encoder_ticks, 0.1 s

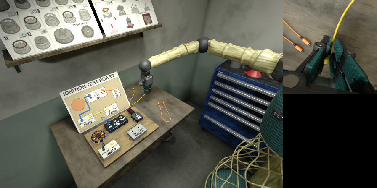R joints 89 52 83 86 88 89 -12, 819 -391 120, -7 -9 -99, 72 -69 1, 12. Torso joints 736. Camera 735 532 803, 12 -79 -61, -99 -12 -3
3062,2636,2993,3024,3052,3056,1914,12,736

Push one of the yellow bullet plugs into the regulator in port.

3045,2635,3019,3041,3062,3066,2085,0,740
